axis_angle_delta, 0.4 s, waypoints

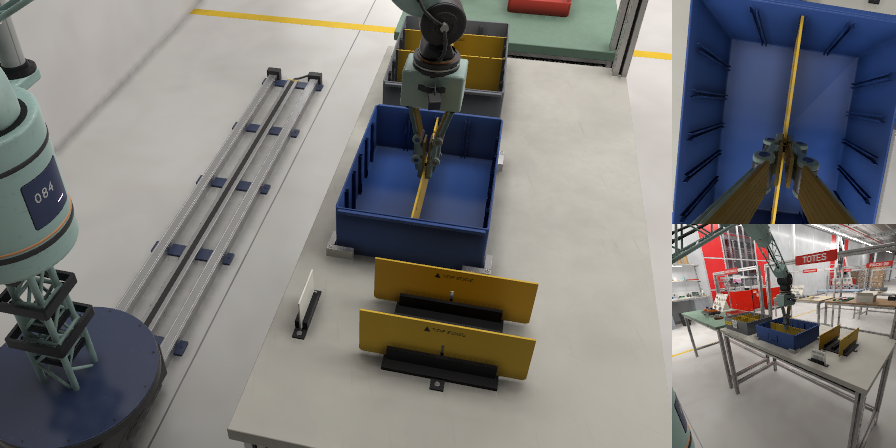R 920 233 104, -1 0 -100, -100 0 1, 3. Camera 1047 -994 985, -20 73 -65, 97 25 -1

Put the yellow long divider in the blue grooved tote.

position: 0.0 0.0 -0.2; rotation: -0.23 -0.74 -0.63 0.1; gripper: 3.7
